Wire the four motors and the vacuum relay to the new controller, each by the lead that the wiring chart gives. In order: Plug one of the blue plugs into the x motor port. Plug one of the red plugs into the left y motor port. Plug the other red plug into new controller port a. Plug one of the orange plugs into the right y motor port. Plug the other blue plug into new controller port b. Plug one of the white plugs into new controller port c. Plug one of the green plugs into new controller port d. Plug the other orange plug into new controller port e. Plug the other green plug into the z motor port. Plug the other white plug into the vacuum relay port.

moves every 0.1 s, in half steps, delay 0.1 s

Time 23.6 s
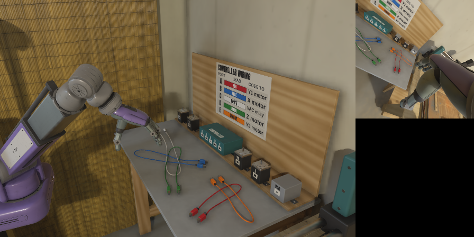C523 R475588417499600500595501531093t515490622i521603619m504605623r487605619l472601598e431552415

hold
Rm500499500
Ri498500500m500485501r500493502l500498501
Ri496500500m500461494r500464501l501481507
Ri495500500m501443477r501442485l504457503
Rm502450466r503441464l509441481
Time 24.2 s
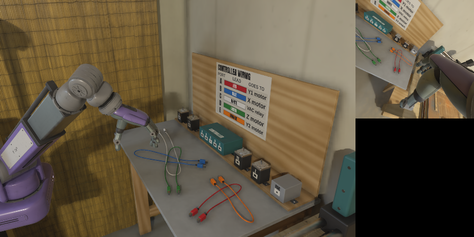C523 R475588417499600500595501531085t515490622i518603619m504576621r487581622l472589604e431552415

Rm502472471r504464462l509453467
Rm501490485r503486473
Rm501498494r501498490l503494489
Rr500499495l502499498
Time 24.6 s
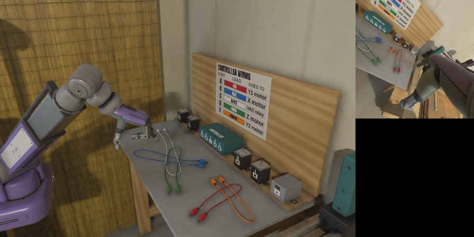C523 R475588417499600500595501531065t515490622i516603619m506537588r491532582l481533574e431552415

R500496500r500499497l501499498
R500488500l501500496e500488500
R498474501e500476500
R498464501l501500499e500464500
